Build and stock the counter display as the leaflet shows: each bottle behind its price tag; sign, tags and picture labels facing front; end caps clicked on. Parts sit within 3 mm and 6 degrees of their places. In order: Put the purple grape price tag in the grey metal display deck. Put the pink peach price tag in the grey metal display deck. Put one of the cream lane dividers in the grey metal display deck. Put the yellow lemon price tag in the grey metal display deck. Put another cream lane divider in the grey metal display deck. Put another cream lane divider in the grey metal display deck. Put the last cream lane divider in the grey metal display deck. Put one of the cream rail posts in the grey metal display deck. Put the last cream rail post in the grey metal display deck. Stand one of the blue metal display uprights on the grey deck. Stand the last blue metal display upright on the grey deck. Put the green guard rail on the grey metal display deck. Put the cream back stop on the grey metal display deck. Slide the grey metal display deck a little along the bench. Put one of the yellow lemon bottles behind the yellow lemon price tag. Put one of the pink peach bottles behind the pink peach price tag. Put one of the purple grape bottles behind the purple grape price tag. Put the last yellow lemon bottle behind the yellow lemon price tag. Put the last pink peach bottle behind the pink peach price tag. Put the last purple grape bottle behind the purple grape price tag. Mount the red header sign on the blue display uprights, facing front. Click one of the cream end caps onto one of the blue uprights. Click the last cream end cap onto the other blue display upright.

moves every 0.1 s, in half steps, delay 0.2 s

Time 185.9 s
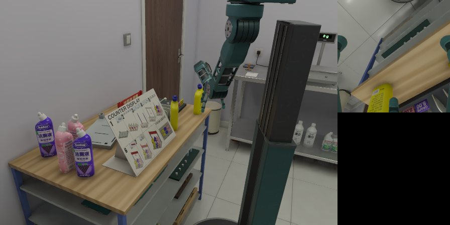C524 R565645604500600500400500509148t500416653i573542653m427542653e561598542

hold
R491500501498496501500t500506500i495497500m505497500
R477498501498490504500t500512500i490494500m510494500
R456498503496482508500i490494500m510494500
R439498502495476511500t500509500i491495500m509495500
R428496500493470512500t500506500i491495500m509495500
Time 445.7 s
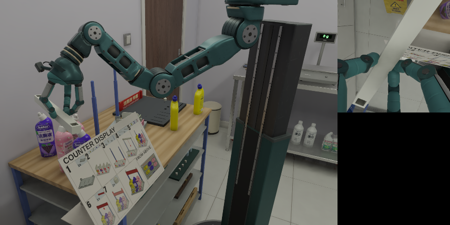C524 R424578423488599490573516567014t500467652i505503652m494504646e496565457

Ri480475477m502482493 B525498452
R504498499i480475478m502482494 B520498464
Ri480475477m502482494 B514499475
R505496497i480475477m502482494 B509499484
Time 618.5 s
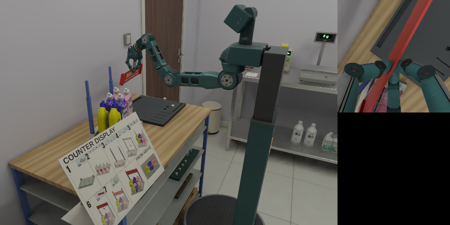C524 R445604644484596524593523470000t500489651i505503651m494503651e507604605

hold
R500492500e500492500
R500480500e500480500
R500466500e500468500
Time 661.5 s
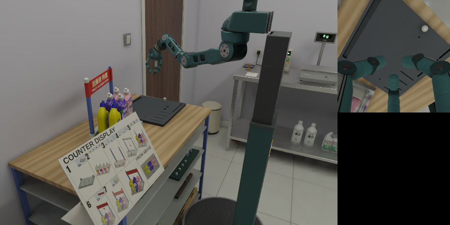C524 R475617682490599503596511473029t500477653i520511652m480511652e533583624

R499542498e500542500
R499540498e500540500
R500536500e500538500
R500536500e500538500
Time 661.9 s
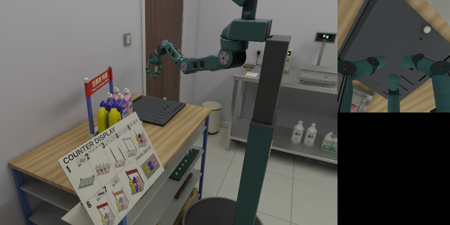C524 R475625682490599503596511473029t500477653i520511652m480511652e533591624

R500540500e500540500
R500538500e500540500
R500542500e500542500
R500540500e500542500
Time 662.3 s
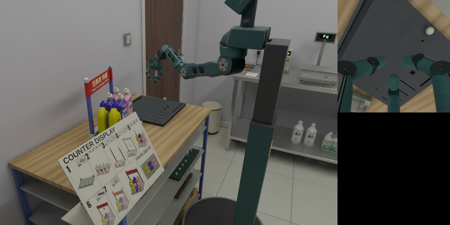C524 R475633682490599503596511473029t500477653i520511652m480511652e533599624

R500542500e500542500
R500544500e500542500
R500540500e500540500
R500538500e500540500
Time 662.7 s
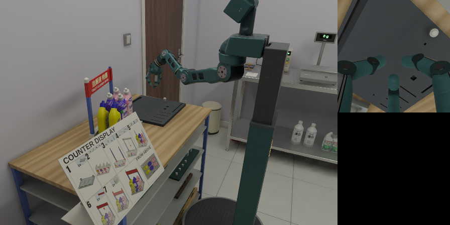C524 R475642682490599503596511473029t500477653i520511652m480511652e533608624

R500530500e498536501
R500522500e498528501
hold
hold
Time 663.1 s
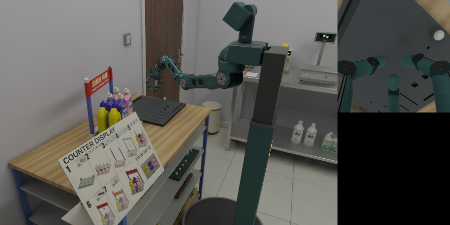C524 R475650682490599503596511473029t500477653i520511652m480511652e533616624

hold
hold
hold
R513510511500502500500
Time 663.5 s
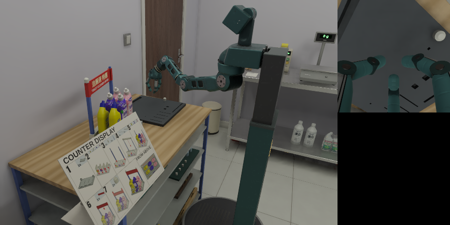C524 R475650682490599503596511473029t500477653i520511652m480511652e533617624

R530518524500506500500
R551528540499510503500
R563532549499512503500
R571538551501514502500
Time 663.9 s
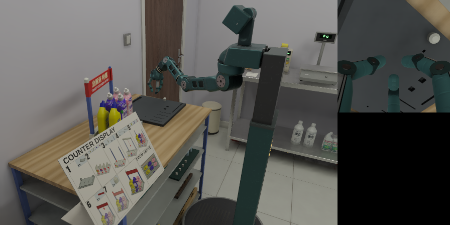C524 R479653685490599503595511471029t500477653i520511652m480511652e534618625

R567536547502514503500
R551536535502510503500
R531532521501506502500
R513520511
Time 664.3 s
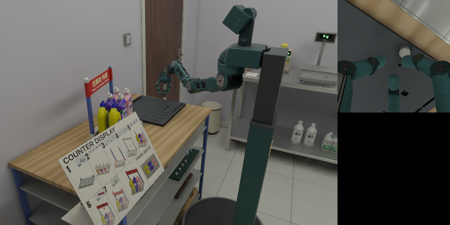C524 R493660695488599505591513462029t500477653i520511652m480511652e543622628

hold
hold
hold
R499516498
R498532497
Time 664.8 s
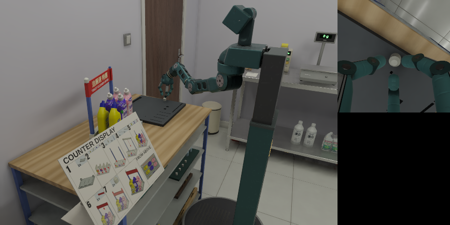C524 R496664697487599505591514461029t500477653i520511652m480511652e546624628

R498540497
R497530499502502499500
R500518500
hold
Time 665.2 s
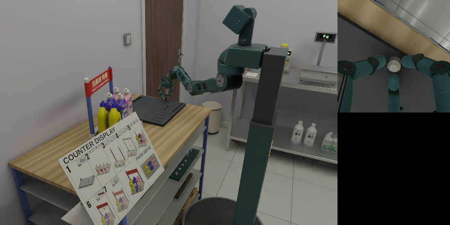C524 R495669697488599505591513461029t500477653i520511652m480511652e546626628

hold
Rt500503500i499499501m502499500
Rt500506500i497498501m504498500
hold
Rt500506500i495497500m504498500
